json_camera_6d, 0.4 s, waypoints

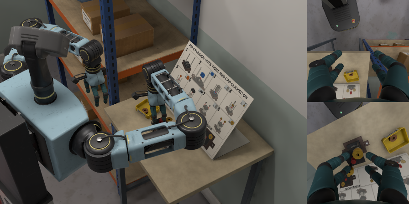R 18 47 1566, 7 71 70, -14 -68 71, 35, tips 19 -26 131, 19 26 131, -19 25 131, -19 -25 131. L -229 -27 1607, -1 72 69, -49 -61 63, 72, tips 19 44 131, 19 -44 131, -19 -44 131, -19 44 131. Base. Camera 1255, 1 -72 -69
{"right": {"position": [0.018, 0.047, 1.566], "rotation": [-0.987, 0.150, -0.053, -0.142, -0.685, 0.715], "gripper": 0.035, "thumb": [0.019, -0.026, 0.131], "index": [0.019, 0.026, 0.131], "middle": [-0.019, 0.025, 0.131], "ring": [-0.019, -0.025, 0.131]}, "left": {"position": [-0.229, -0.027, 1.607], "rotation": [-0.871, 0.334, -0.359, -0.491, -0.606, 0.626], "gripper": 0.072, "thumb": [0.019, 0.044, 0.131], "index": [0.019, -0.044, 0.131], "middle": [-0.019, -0.044, 0.131], "ring": [-0.019, 0.044, 0.131]}, "base": [0.000, 0.000, 0.000]}

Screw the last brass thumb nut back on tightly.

{"right": {"position": [0.006, 0.037, 1.576], "rotation": [-0.317, 0.713, -0.626, -0.948, -0.225, 0.224], "gripper": 0.035, "thumb": [0.018, -0.027, 0.131], "index": [0.019, 0.025, 0.131], "middle": [-0.019, 0.025, 0.131], "ring": [-0.019, -0.025, 0.131]}, "left": {"position": [-0.229, -0.027, 1.607], "rotation": [-0.871, 0.334, -0.360, -0.491, -0.607, 0.625], "gripper": 0.072, "thumb": [0.019, 0.044, 0.131], "index": [0.019, -0.045, 0.131], "middle": [-0.019, -0.044, 0.131], "ring": [-0.019, 0.045, 0.131]}, "base": [0.000, 0.000, 0.000]}
